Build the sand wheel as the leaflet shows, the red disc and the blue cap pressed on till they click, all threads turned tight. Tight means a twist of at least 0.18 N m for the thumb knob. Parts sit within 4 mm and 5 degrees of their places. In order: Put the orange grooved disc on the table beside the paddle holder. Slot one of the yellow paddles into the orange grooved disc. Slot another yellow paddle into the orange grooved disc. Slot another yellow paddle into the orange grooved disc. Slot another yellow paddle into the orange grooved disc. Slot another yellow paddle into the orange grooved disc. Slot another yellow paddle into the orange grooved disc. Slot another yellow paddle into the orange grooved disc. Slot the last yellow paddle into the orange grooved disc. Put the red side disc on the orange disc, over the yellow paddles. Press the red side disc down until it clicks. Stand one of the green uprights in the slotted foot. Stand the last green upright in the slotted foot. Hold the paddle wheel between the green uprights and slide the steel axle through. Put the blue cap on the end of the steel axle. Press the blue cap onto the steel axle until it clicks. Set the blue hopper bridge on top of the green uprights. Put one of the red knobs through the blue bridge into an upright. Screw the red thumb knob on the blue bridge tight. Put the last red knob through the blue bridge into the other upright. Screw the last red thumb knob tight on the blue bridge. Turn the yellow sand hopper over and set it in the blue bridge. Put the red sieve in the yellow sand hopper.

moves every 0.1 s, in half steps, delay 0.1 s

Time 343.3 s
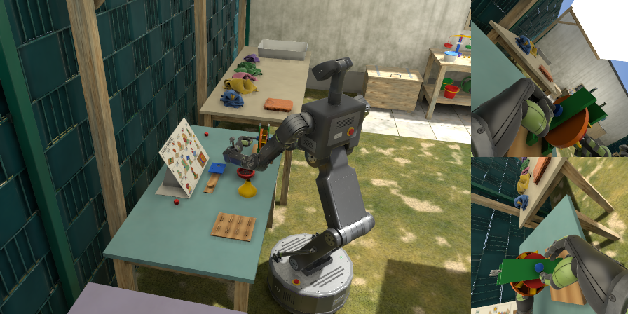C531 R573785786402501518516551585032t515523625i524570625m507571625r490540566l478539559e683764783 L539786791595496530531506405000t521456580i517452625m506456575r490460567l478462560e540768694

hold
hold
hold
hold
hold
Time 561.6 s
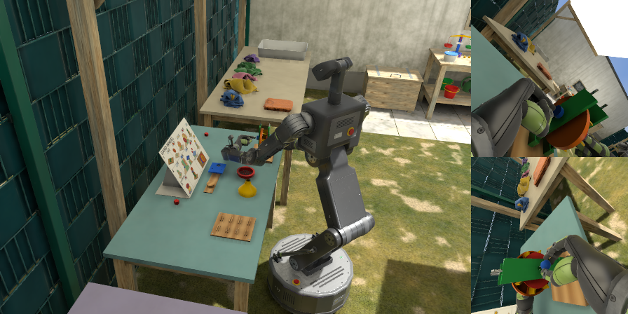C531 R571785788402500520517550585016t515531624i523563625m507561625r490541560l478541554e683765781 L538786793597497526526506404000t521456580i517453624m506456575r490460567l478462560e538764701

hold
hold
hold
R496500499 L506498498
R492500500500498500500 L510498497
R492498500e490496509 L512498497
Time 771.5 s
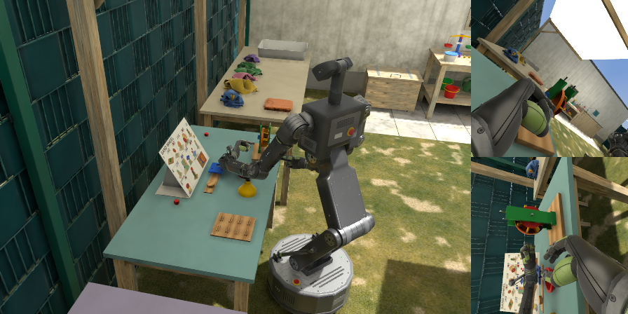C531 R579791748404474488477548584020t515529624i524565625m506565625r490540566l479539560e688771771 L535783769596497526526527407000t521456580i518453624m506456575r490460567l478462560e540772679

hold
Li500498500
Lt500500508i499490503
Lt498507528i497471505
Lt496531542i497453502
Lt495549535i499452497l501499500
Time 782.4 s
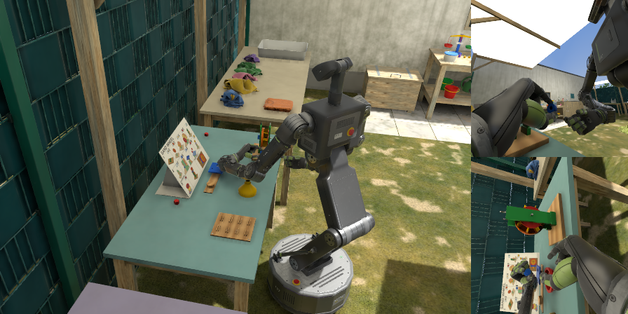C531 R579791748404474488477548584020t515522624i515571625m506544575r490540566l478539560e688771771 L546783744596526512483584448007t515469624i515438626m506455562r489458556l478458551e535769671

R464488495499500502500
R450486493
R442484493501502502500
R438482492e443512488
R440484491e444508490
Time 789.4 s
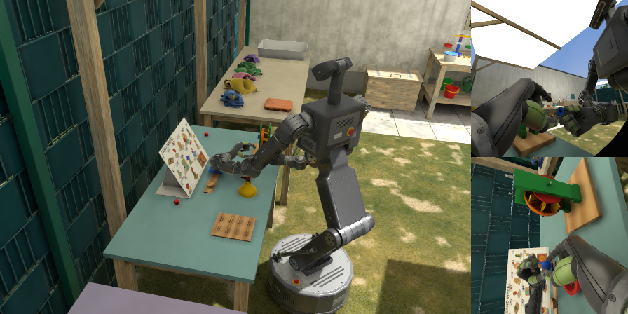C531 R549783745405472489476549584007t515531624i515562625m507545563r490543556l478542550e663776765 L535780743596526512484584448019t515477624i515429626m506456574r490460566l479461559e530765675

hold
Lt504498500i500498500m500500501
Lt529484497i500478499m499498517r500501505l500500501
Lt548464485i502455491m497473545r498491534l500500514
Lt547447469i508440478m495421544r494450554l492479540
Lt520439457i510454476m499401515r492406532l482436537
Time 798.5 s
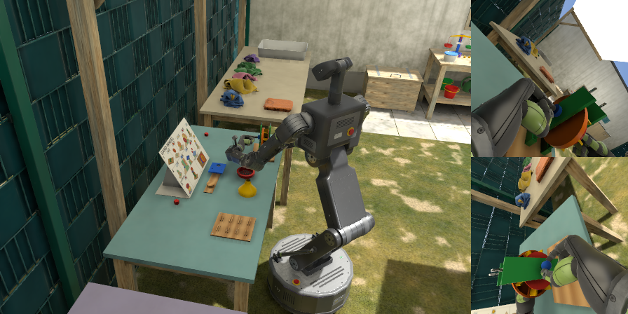C531 R571785792401502515514550585007t515531624i515562625m507545563r490543556l478542550e685764783 L541786795594497533533506406000t521456580i517454624m506456574r490460566l477461560e536766693

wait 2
Li500498501
hold
Li500499500
Li500501500
hold
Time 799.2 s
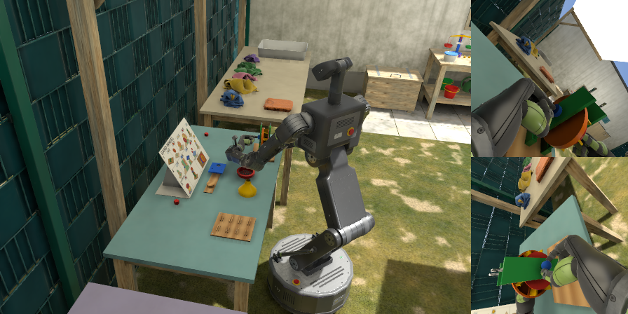C531 R571785792401502515514550585007t515531624i515562625m507545563r490543556l478542550e685764783 L541786795594497533533506406000t521456580i517452625m506456574r490460566l477461560e536766693

R499496498 L499498498i500501500
R498496501 L497498497500498500500
R496498501 L497498497
L501498498
L506498498
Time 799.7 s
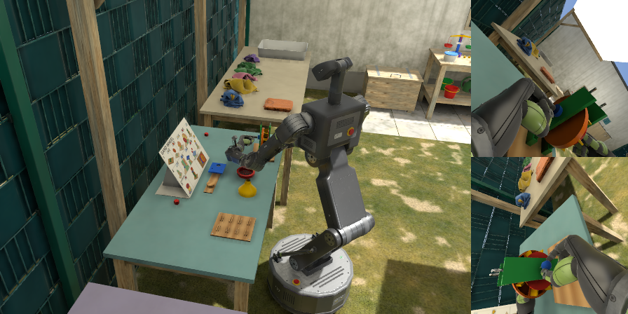C531 R570785792401502515514550585007t515531624i515562625m507545563r490543556l478542550e684764783 L541786795594497534534506406000t521456580i517452624m506456574r490460566l477461560e536766693

R499498498
R498498499
hold
R496498501
R494498500
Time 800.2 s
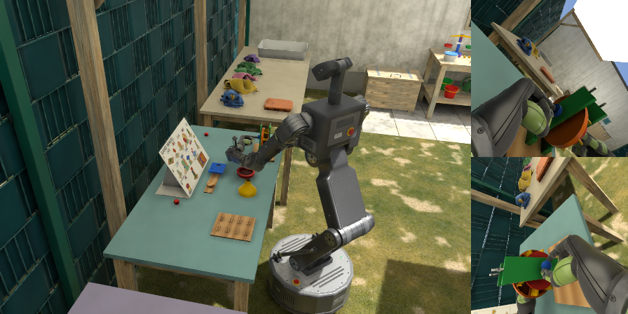C531 R569785793401502515514550585007t515531624i515562625m507545563r490543556l478542550e683764783 L541786795594497534534506406000t521456580i517452624m506456574r490460566l477461560e536767692

R496498499t502507499
R496498499
R496498499
hold
R500498500
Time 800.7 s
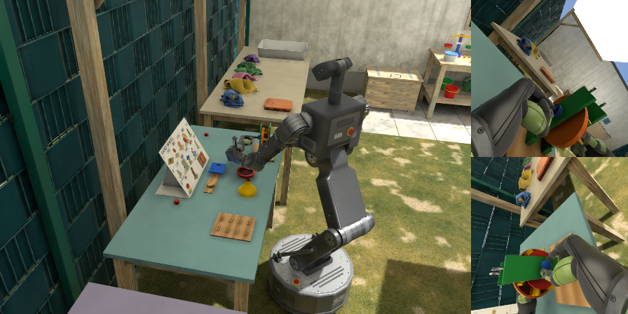C531 R567785793401502515514550585008t517531625i515562625m507545563r490543556l478542550e682764782 L541786795594497534534506406000t521456580i517452624m506456574r490460566l477461560e536767692

hold
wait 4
Rt500507498
hold
hold
hold
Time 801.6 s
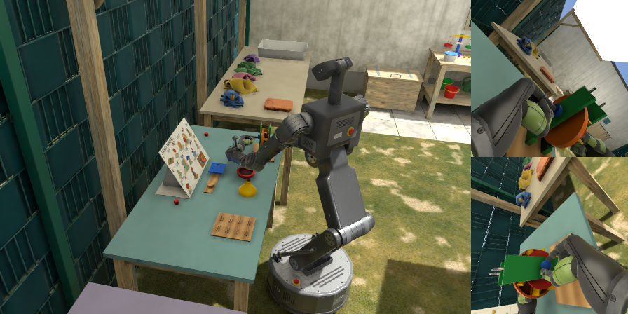C531 R567785793401502515514550585008t516531624i515562625m507545563r490543556l478542550e682764782 L541786795594497534534506406000t521456580i517452624m506456574r490460566l477461560e536767692

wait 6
Rt499507498i501493498
hold
hold
hold
hold
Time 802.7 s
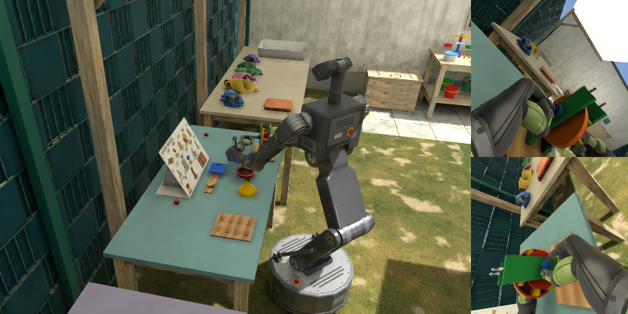C531 R567785793401502515514550585008t515531624i515562625m507545563r490543556l478542550e682764782 L541786795594497534534506406000t521456580i517452624m506456574r490460566l477461560e536767692

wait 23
Rt500505499i501495499
Rt500501500i500499500
Rt500498500i500502500
Rt500496500i500504500
Rt500493500i500507500m500500501r500499501l500500501 L498498499
R504498499m500498504r500498504l500498504 L496498499
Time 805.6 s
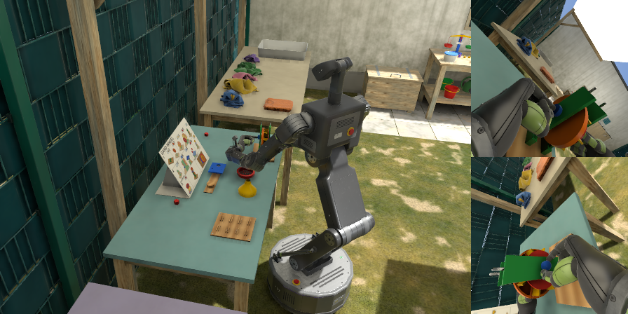C531 R567785793401502515514550585011t515528624i516564625m507545563r490543556l478542550e682764782 L541786795594497534534506406000t521456580i517452624m506456574r490460566l477461560e536767692

R514498498m500498507l501498506 L494496500500498500500
R524498496501498502500t500499500m500499507r500499507l501499503 L494496500
R530498496501496502500i500501500m500500506r500499505l501498503
R532498496499494504500m500500502r500500504l501499503
R522498496m500500502r500500502l501499503
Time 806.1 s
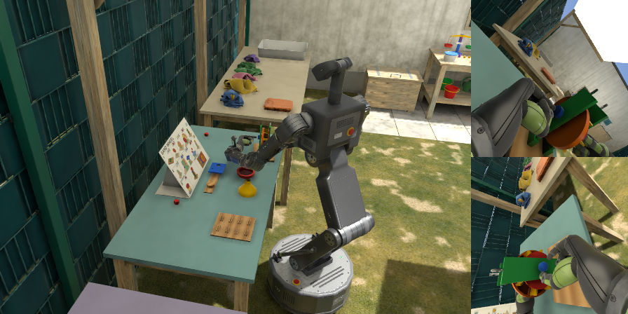C531 R572785792401502513512550586019t515523625i515570625m507543571r490541563l478540556e686763783 L540786795594497535535506406000t521456580i517452624m506456574r490460566l477461560e536766693

Rm500501502r500500502
Rl500500502
hold
Ri500501500
Rt515506500i500511500m499499504r500500502
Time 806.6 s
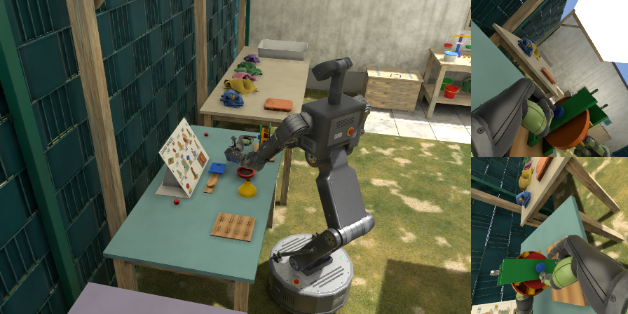C531 R574785792401500511510551586019t515523625i515571625m507544574r490540566l479539559e689762783 L540786795594497535535506406000t521456580i517452624m506456574r490460566l477461560e536766693

Rt539524493i500532497m498509530r500498515l500499504
Rt550544477i507558483m496551551r496523547l497508529
Rt536559461i508558473m498596532r493574548l487543544
Rt503561455i508535480m500595500r492604513l478576524
Rt486542468i506513490l482570500
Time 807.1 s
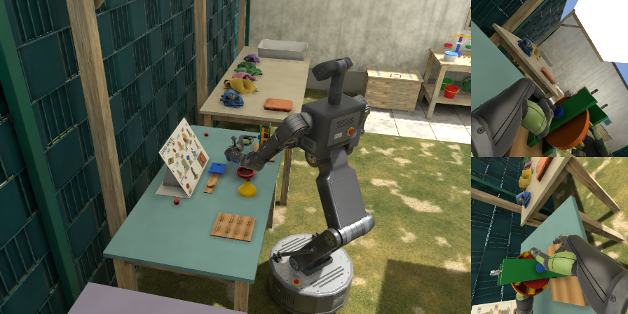C531 R574785792401500511510551586030t568563605i520626612m503591627r487562614l476547590e689762783 L540786795594497535535506406000t521456580i517452624m506456574r490460566l477461560e536766693

Rt490517486i504506493l494540485
Rt492504500i502504495m500508492r500509491l500514490
R499498498502500499500m500506494l501508493
R494496500508506498500 L504498499
R486494504514514496500t499501499r500501499l501503497 L506498498
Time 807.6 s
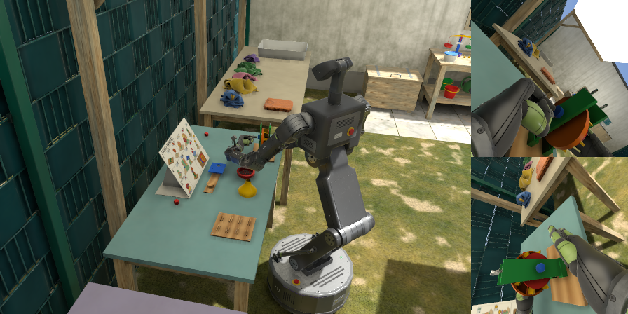C531 R574785792401500512510550586029t557603575i526643597m504652604r482644598l459620588e689762783 L540786795594497535535506406000t521456580i517452624m506456574r490460566l477461560e536766693

R477494506523524494500t501500499e443528482 L508498498500502500500
R467492507533534491500t501500499e420534472 L508498498
R461490508541540489500t500500499
R459490511541542489500
R464490520535536491500
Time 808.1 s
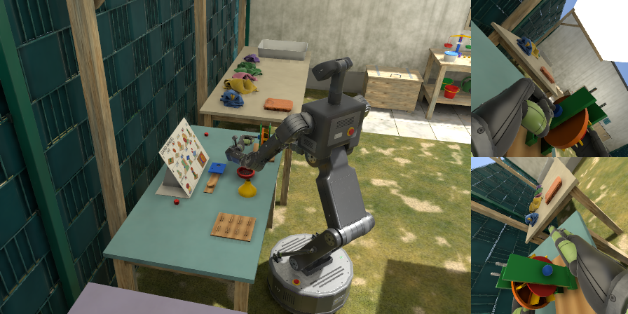C531 R567783795407501536535526590030t556603575i526643597m504653602r482645597l460623585e672770776 L541786795594497534534506406000t521456580i517452624m506456574r490460566l477461560e536766693

R472490534528530490500
R484492556518522491500e453490504
R495492574509512494500e478482525
R500492579503504495500e494480531
R500494570501502496500e499482527
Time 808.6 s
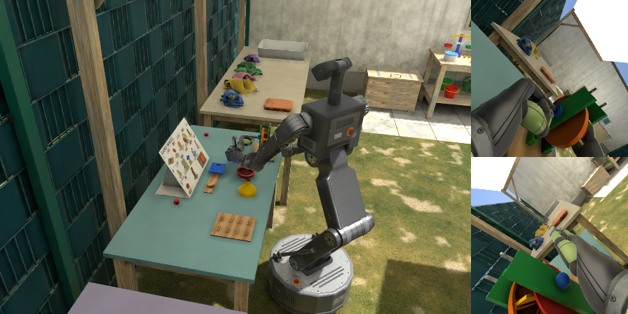C531 R560781808418498557557502582030t556604574i526643597m504653602r482645597l460623585e656770773 L541786795594497534534506406000t521456580i517452624m506456574r490460566l477461560e536767693

R493496550499502496500e492486517
R487496528 L501496498
R487496512
R492498502
R498498499
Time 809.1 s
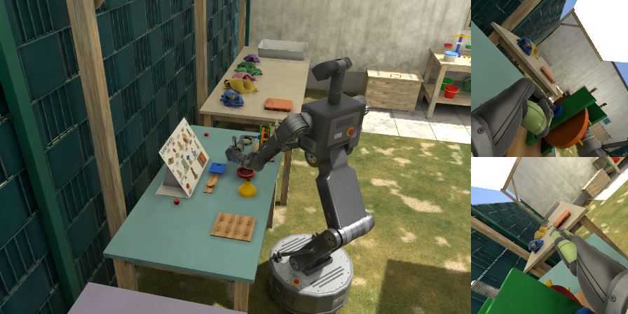C531 R558781820419500559559500581030t556604574i526643597m504653602r482645597l460623585e654767777 L541786795594497534534506406000t521456580i517452624m506456574r490460566l477461560e536766692

hold
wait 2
L504498499
R499498498 L506498498
L508498498e509506504
R500496500
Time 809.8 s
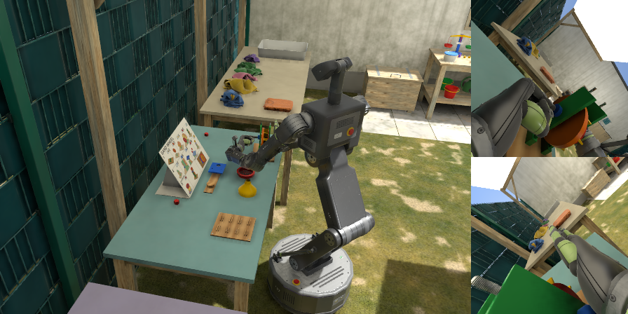C531 R557781820419500559559501581030t556604574i526643597m504653602r482645597l460623585e653767777 L541786795594497534534506406000t521456580i517452624m506456574r490460566l477461560e536767692

L508498498
R500496500500502500500 L508498500
hold
L508498498i500499500
R500498500 L510498499
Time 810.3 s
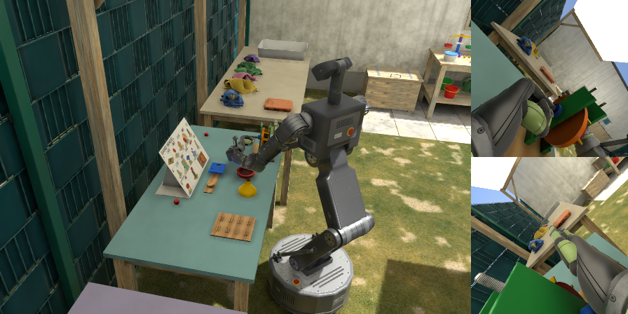C531 R557781820419500559559500581030t556604574i526643597m504653602r482645597l460623585e652767777 L542786795594497534534506406000t521456580i517452624m506456574r490460566l477461560e537768692

R498498499500502500500 L510498499
R498496499 L512498499i499498501
hold
L512498499i499497501
Li500499500
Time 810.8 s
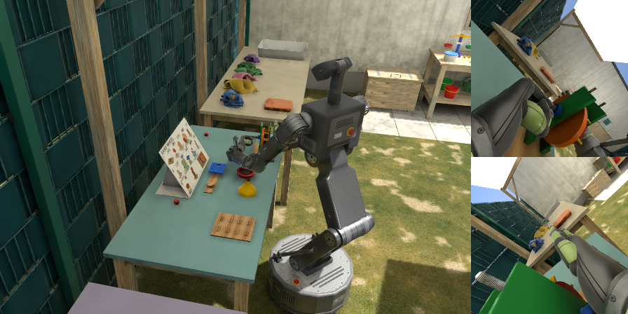C531 R556781820419501558558500581030t556604574i526643597m504653602r482645597l460623585e652767777 L542786794594496535535506406000t521456580i517452625m506456574r490460566l477461560e538768691

hold
hold
Li499498501
hold
hold
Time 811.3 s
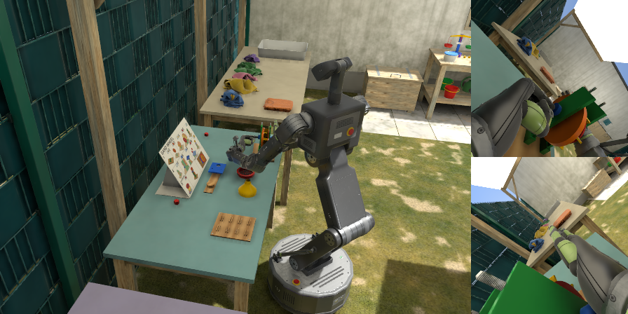C531 R556781820419501558558500581030t556604574i526643597m504653602r482645597l460623585e653767777 L542786794594496535535506406000t521456580i517449625m506456574r490460566l477461560e538768691

Li500501500
Li500503499
Li500504499
Li501505498
Li501505498
hold
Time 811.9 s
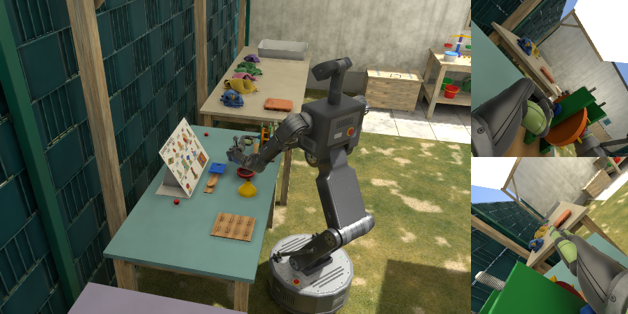C531 R556781820419501558558500581030t556604574i526643597m504653602r482645597l460623585e653767777 L542786795594496535535506406000t521456580i517450625m506456574r490460566l477461560e538768691

Li500503499
hold
hold
Li501504499
hold
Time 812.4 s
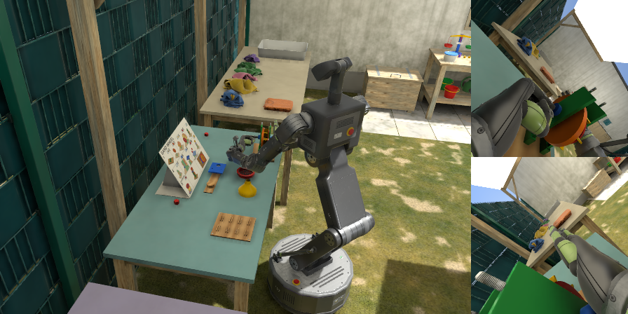C531 R556781820419501558558500581030t556604574i526643597m504653602r482645597l460623585e653767777 L542786794594496535535506406000t521456580i517450625m506456574r490460566l477461560e538768691

Li501506498
Li501507498
hold
Li501506498
Li500504499
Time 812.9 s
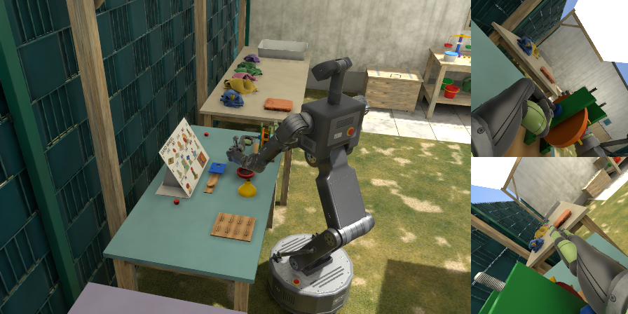C531 R556781820419501558558500581030t556604574i526643597m504653602r482645597l460623585e653767777 L542786795594497535535506406000t521456580i517453624m506456574r490460566l477461560e538768691

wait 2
Li500503499
hold
Li500502499
L514498498
R498496501
hold
L514498498i500501500
R496496499 L516498498
hold
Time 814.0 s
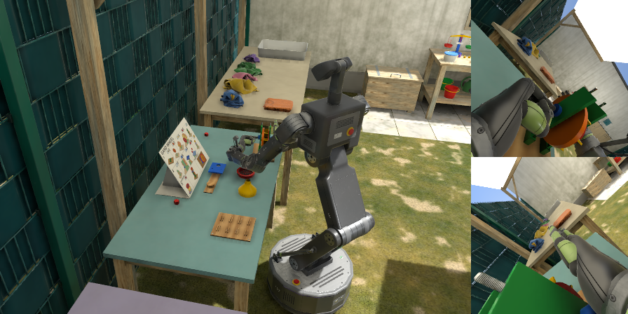C531 R556781820419501558558500581030t556604574i526643597m504653602r482645597l460623585e653767777 L542786795594497535535506406000t521456580i517454624m506456574r490460566l477461560e538768691

hold
R494494502501506502500
hold
L518498499
hold
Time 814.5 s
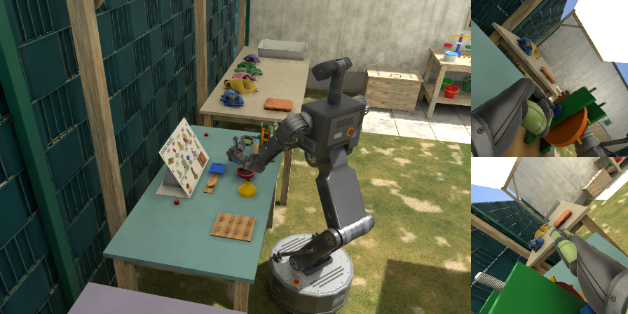C531 R556781820418501558558500582030t556604574i526643597m504653602r482645597l460623585e653767777 L542786794594497535535506407000t521456580i517452625m506456574r490460566l477461560e538768691

hold
hold
Li500504499
hold
hold
Li501505498
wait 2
Li501506498
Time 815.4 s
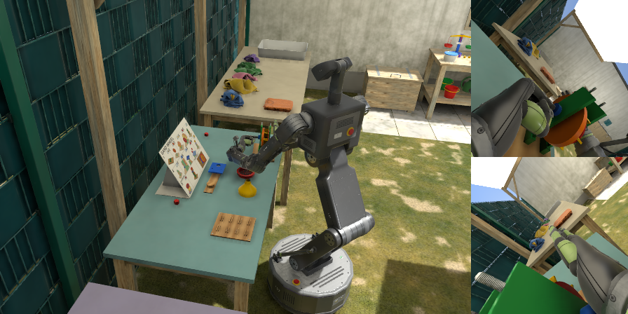C531 R556781820418501558558500582030t556604574i526643597m504653602r482645597l460623585e653767777 L542786794594497535535506407000t521456580i517451625m506456574r490460566l477461560e538768691

hold
hold
hold
Li501506498
hold
hold
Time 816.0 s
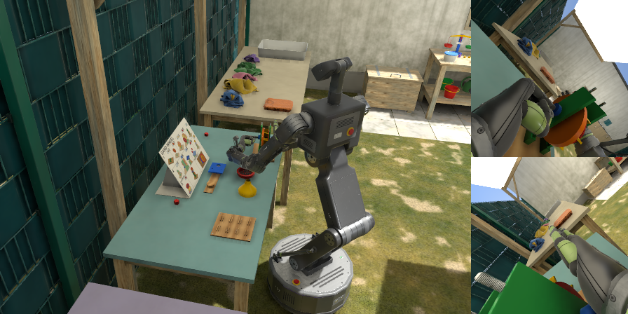C531 R556781820418501558558500582030t556604574i526643597m504653602r482645597l460623585e653767777 L542786794594497535535506407000t521456580i517452625m506456574r490460566l477461560e538768691

Li501506498
hold
hold
hold
hold
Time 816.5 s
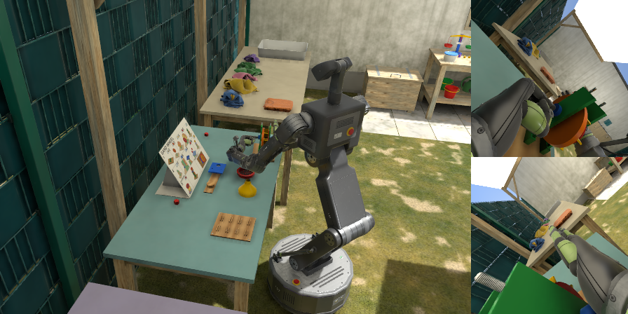C531 R556781820418501558558500582030t556604574i526643597m504653602r482645597l460623585e653767777 L542786794594497535535506407000t521456580i517452624m506456574r490460566l477461560e538768691

hold
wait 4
L520500499
R494496500501508502500 Li501505498
hold
R492494500 Li501504498
